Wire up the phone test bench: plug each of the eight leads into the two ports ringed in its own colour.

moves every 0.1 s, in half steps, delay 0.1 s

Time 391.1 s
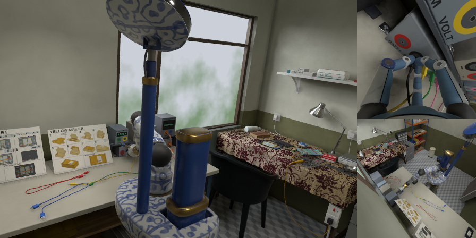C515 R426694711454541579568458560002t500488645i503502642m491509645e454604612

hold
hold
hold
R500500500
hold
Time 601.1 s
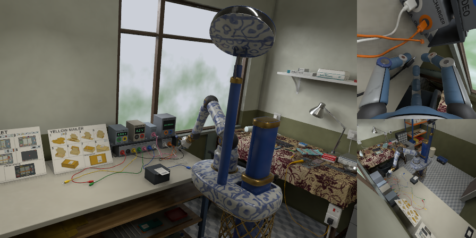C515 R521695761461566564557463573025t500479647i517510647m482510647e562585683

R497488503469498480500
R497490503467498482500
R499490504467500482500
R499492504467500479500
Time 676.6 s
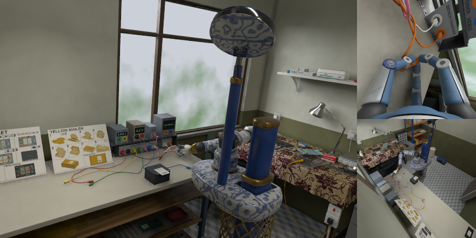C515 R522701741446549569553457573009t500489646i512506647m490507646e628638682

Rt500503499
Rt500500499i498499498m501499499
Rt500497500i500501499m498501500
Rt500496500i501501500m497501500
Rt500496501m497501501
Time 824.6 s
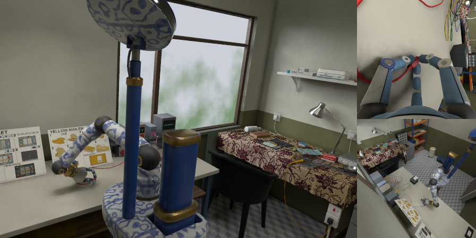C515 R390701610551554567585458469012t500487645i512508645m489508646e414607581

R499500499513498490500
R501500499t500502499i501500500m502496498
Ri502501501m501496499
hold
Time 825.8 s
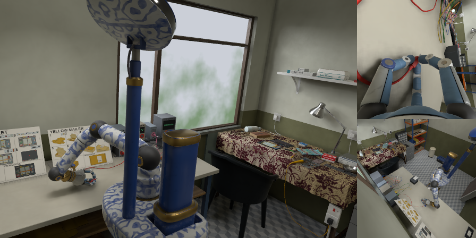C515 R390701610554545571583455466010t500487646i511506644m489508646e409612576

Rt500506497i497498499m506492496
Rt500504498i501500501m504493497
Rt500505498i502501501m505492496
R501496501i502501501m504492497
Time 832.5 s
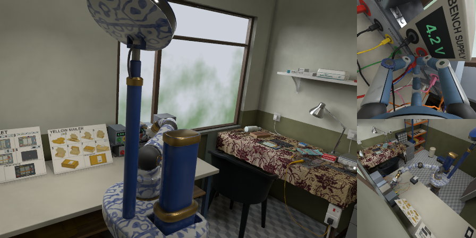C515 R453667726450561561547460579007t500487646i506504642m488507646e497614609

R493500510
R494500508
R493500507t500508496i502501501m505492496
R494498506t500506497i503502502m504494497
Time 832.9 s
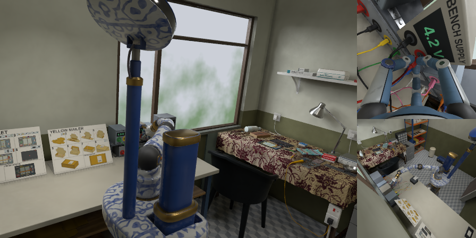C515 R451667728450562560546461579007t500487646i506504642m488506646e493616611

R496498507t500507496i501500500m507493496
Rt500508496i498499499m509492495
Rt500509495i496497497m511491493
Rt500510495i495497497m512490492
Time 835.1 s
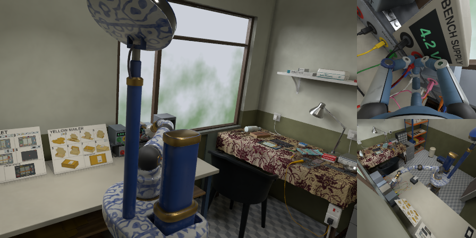C515 R450667730448558562548459578002t500488645i502501638m488505645e492620611

R486504511
R486506511
hold
R487504510
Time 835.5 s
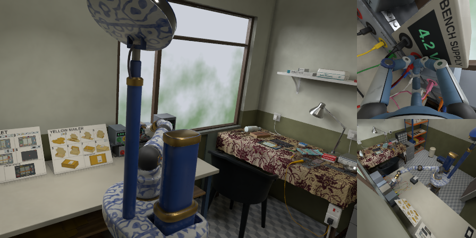C515 R450667730448558562548460578001t500488645i501500637m489506645e489621611

R489504509
hold
hold
R496504501t500522486i486492488m527484478
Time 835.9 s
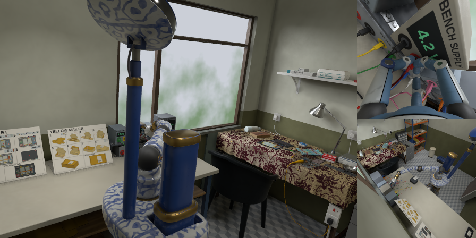C515 R449667731448558562548459578001t500488645i501500637m489506645e488622612

R500504497t500508496i495497496m510494494
R500504497t500499500i500500499m499500500
R500502497t500499500i501500500m499500500
R503490494t500498500i501500500m499500500
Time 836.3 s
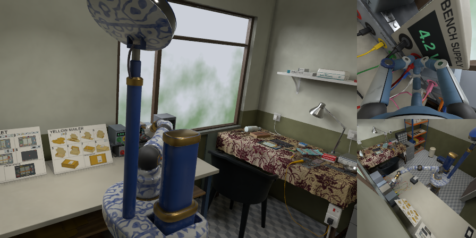C515 R450667731448558563548459578003t500487645i501501638m489507645e491620611

R507478487t500498500i502501501m499500500
R513472482t500498499i502501500m499500499
R518472476
R524472470499500499500t500497501i507504505m497501501
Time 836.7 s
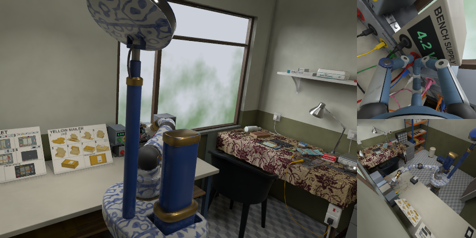C515 R451663728448558563548459578007t500484645i503501638m487508645e496615610

R528468460497500497500t500495502i512507507m495502502
R531468446492500494500t500489501i517510507m490505501
R532472433487500490500t500485501i519511505m487508501
R535476417483500486500t500483501i519512503m484509501
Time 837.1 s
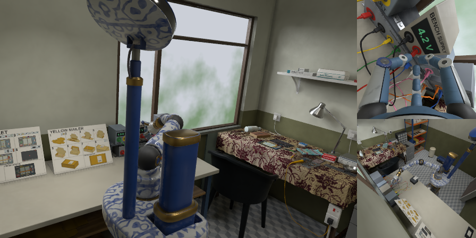C515 R456658721449559562548459578018t500480646i511506643m483509646e506602604

R539480401477502483500t500482500i519511501m483510500
R542480395473502482500t500482500i518511500m483510500
R541480397473502482500t500485500i515509500m486508500e501418442
R542486395475500480500
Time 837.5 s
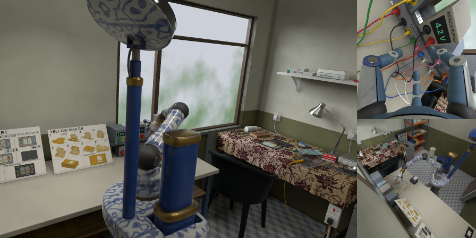C515 R465653700458574553545466583070t500456647i536521647m463521647e510581592

R541492394476500482500t500499500i502501500m499501500
R535500402476500484500t500497500i504502500m497502500
R530508408477500486500t500491500i508504500m492505500
R530518411480500486500t500486500i513507500m487507500
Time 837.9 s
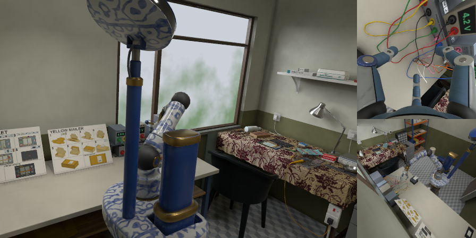C515 R474652677469586540542474587087t500448647i545526647m455526647e509566580

R528524412480500486500t500483500i515508500m485509500
R527526414480498486500t500483500i515509500m485509500
R525528412482498487500i511507499m489506499
R525530412482500487500t500493499e491478472
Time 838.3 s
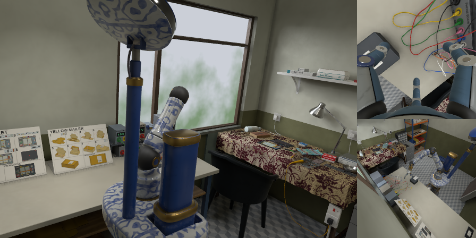C515 R480657658478593528540482590126t500428647i561535647m439536648e507558571

R525528415482500487500t500498500i502501500
R524526422483500489500t500499500m499501500
R520524429486498489500
R515518448489498492500
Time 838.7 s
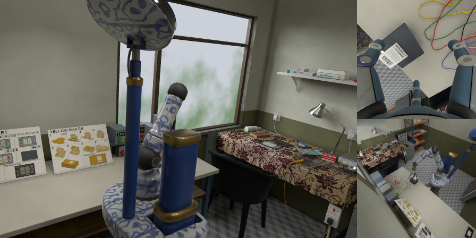C515 R486664639487598517539489592140t500422647i567539647m433539647e504554565

R510512467492500494500
R506506483
hold
hold
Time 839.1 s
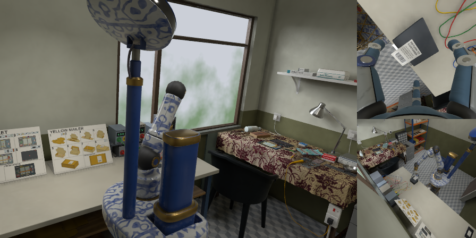C515 R489667631491599512538493592140t500422647i567539647m432539647e502552563

hold
Rt500498499i502501499m498501499
Rt500490495i509505496m491505496
Rt500479489i519511490m481511490
Rt500474484i524514485m476514485
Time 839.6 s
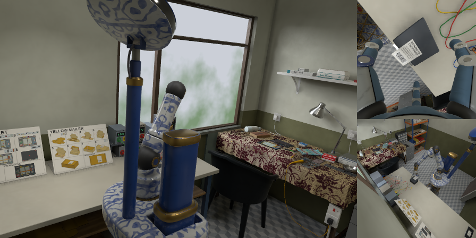C515 R489667631491599511538493592142t500416644i572542645m427542645e502552563

Rt500479485i520511485m481511485
Rm489506490
Rt500496496i505503495
hold
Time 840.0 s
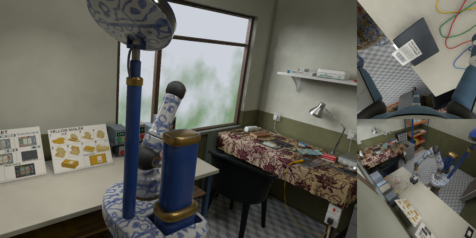C515 R489667631491599511538493592142t500391628i595554629m406554630e502552563

hold
R497514503500498500500t500506504i494497504m506497504
R496530504t500511509i488493508m511494508
R494540506499496499500t500511509i489493508m511493508
R492544506t500512509i490494508m510494508
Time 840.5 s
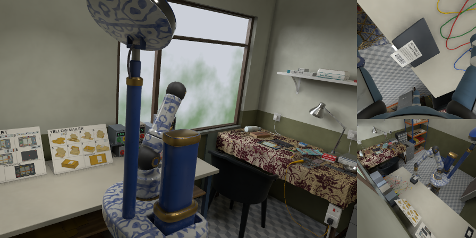C515 R488670631491599511537493593142t500396631i590552633m410552633e503554566

R493542504500496500500t500509505i489494507m510494506
R496538504t500501501i499500501m502499502
R497534503501498499500t500499500i498499502m503499502
R499534501t500512505i482489508m519489508
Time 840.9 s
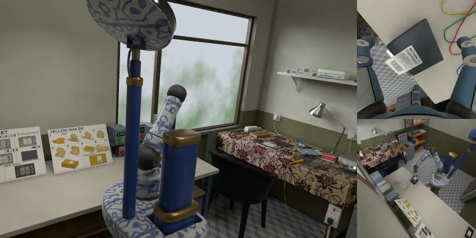C515 R487679633491599510535494594142t500407639i579545641m421545640e504558572

R497534500t500501501i499500501m500500501e507520521
R499534501t500505503i494497503m505497503e509520523
R496532504500500500500t500520508i477487507m523487507
R494528506t500502502i499499502m502499502
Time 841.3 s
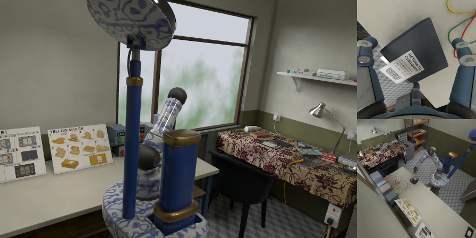C515 R487687633491599511534493594142t500411642i574543644m426543644e505562577

R496526507t500500501i504502499
R493524507t500494498i504502497m497500499
R496516504i499499498m500499500
Ri496498499m500499500
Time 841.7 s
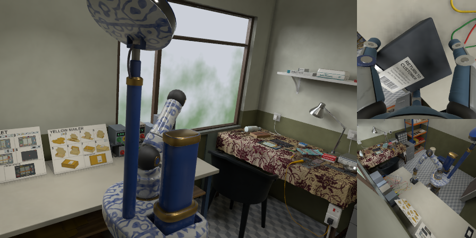C515 R485692634492599510534493594142t500414644i568540647m428543645e504565582

Ri496498500m498500500
Ri495497500
Ri495497500m500499500
Ri495497500
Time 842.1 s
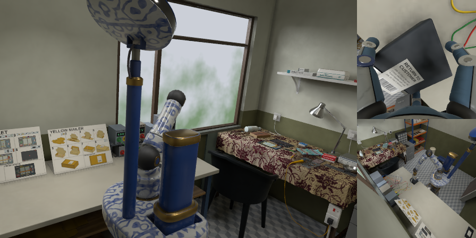C515 R485693635492599510534493594142t500413644i562536646m424544644e504566582

Ri495497500
R500502500i495497500m500499500
Ri495497500
Ri495497500
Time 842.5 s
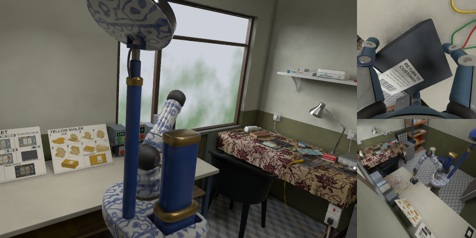C515 R485693635492599510534493594142t500413644i556533646m425544644e504566582

Ri495497500m499499500
Ri495497500
Rt500521507i481489500m519489507
Rt500538508i463478493m541476508
Rt500551505i448470482m557466502
Ri448469481m552467502
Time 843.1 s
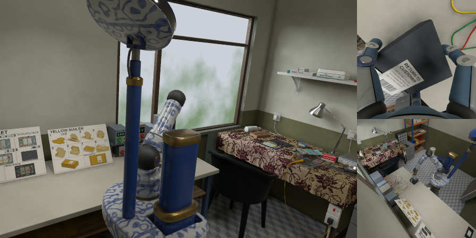C515 R485693635491599510534493594134t500417646i551530646m428543645e504566582

Ri447468480
Rt500540503i449470482m545466502
hold
hold
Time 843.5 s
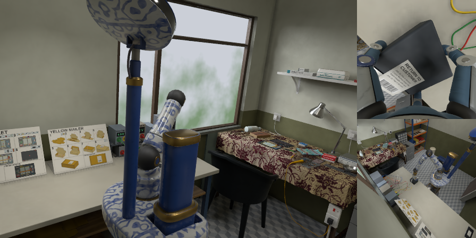C515 R485693634491599511535493593124t500425647i551530646m437543645e504565582

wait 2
R503500503
R503490503
R503478503
R501464504t501540504i448470482
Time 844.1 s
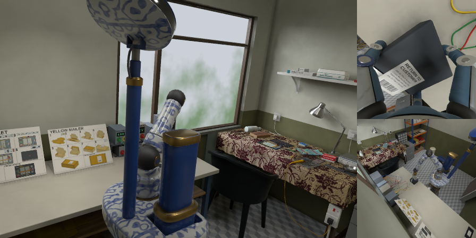C515 R485693634491599511535493594124t500425647i551530647m437543645e504565582

R500454503t500542503i449470481m547466501
R500450500
R501454499
R501442499
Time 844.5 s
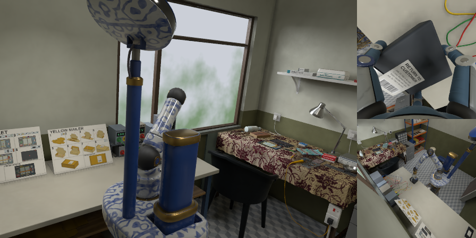C515 R485686635491599511534493594124t500426647i550530647m437543645e504562578

R500446500
R500464500
hold
R501488499
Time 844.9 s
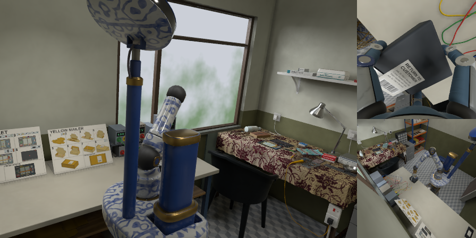C515 R485680635491599510534493594123t500426647i550530647m438543645e503559574

hold
R500486497
hold
R497486500
R492486511
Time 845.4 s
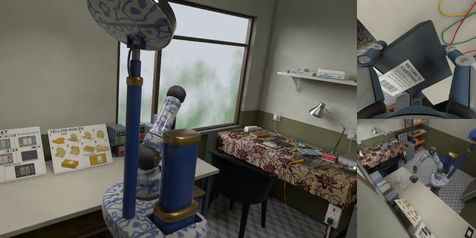C515 R485680635491599510534493594123t500426647i550530647m438543645e503559574

R482488524500498500500
R472490540500496500500
R465490550
R462490552501496499500
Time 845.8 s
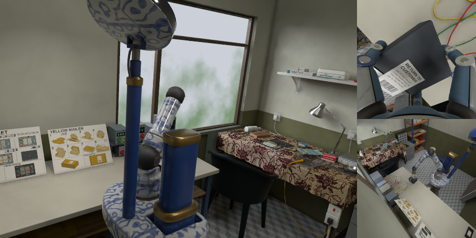C515 R481680640491599510533494594123t500426647i550530647m438543645e502561578

R462490552e487530538
R462490552503496500500e489532537
R463492551e483530534
R466492542503496500500e480526531
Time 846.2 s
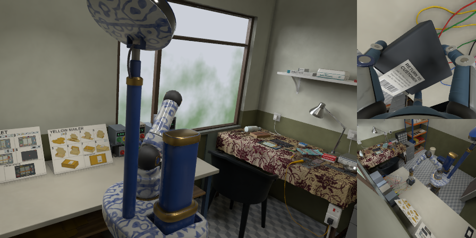C515 R473681652491599509531494595123t500426647i550530647m438544645e499568587

R472492537e482524527
R476492535501498501500e483524525
R476492533501496501500
R475494534503496500500
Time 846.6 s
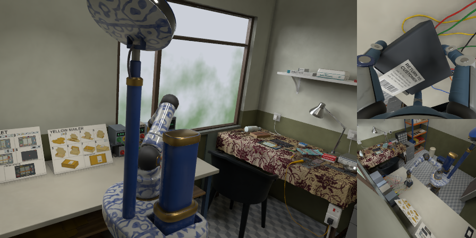C515 R467683660491599509529494596123t500426647i551530647m438544645e495574593

R476496533
R475496534503498500500
R475494531503496500500
R477492528
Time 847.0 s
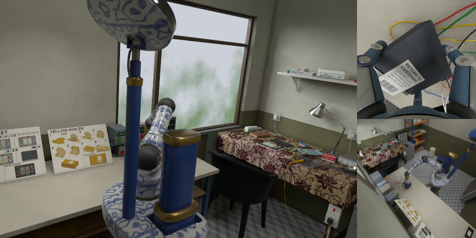C515 R461685669490599509526494596123t500426647i551530647m438544645e491580598

R483492523500498500500
R492488511
R497486503
hold
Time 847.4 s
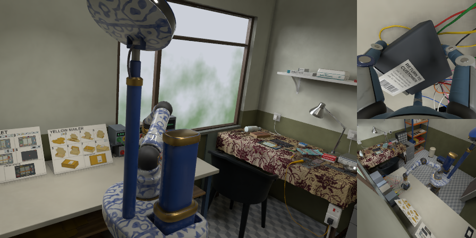C515 R457686674490599509525494597123t500426647i551530647m438544645e488585602

hold
hold
R501484496
R501482496
R501482496
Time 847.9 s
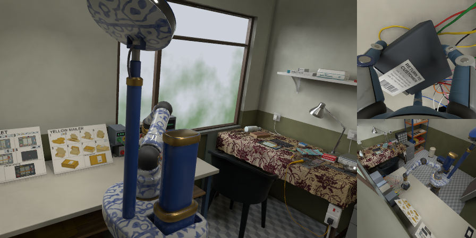C515 R457686674490599509525493597123t500426647i551530647m438544645e488585602

hold
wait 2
R499484499
R497486503
R494488506
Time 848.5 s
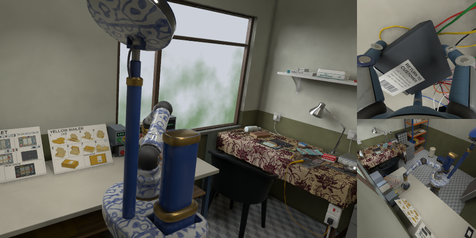C515 R457686674490599509525493597123t500426647i551530647m438544645e488585602

R494488506
R494486506
R493486507
R493488507
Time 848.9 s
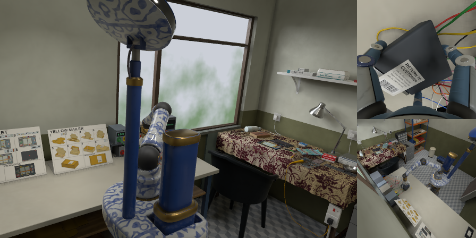C515 R455687676490599509525494597123t500426647i551530647m438544645e487587603

R494488506
R496486507
R494486506
R493486507
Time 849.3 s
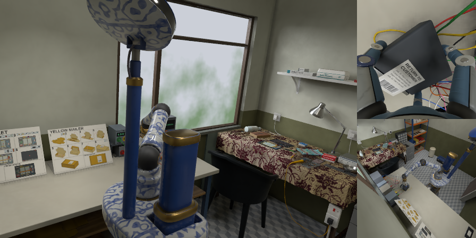C515 R454687677490599509525494597123t500426647i551530647m438544645e485589604

R494488506
R496488507
R496488507
R494486506
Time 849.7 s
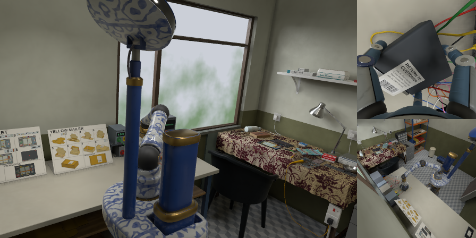C515 R452688680490599509525494597123t500426647i551530647m438544645e484591605

R493486507
R493486507
R494488506
R496490504
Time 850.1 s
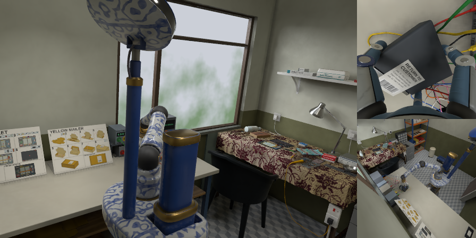C515 R451688682490599509525494597123t500426647i551530647m438544645e482593606

R496490507
R494490506
R497494503
R499494501
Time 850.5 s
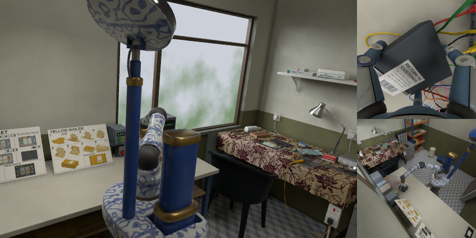C515 R450689683490599509525494597123t500426647i551530647m438544645e481596607

R500494500
R499496499
R499500499
R500484500
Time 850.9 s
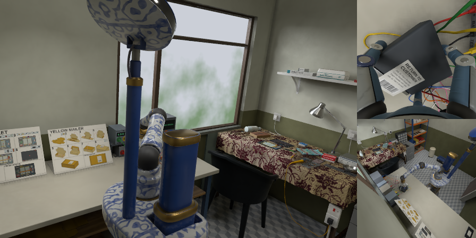C515 R450690684490599509525494597123t500426647i551530647m438544645e481597608

hold
hold
R500486497
hold
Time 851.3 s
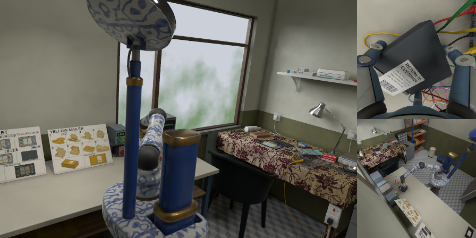C515 R449690684490599509525494597123t500426647i551530647m438544645e481597608

hold
R500488497
R499490499
R499492499
hold
R500494497
R500496497
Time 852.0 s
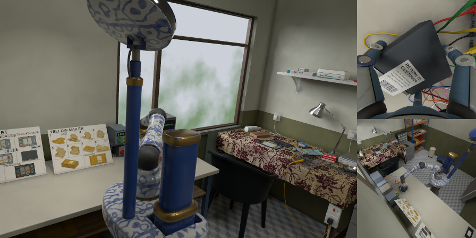C515 R449690684490599509525493597123t500426647i551530647m438544645e481597608

R499496499
R499498499
hold
hold
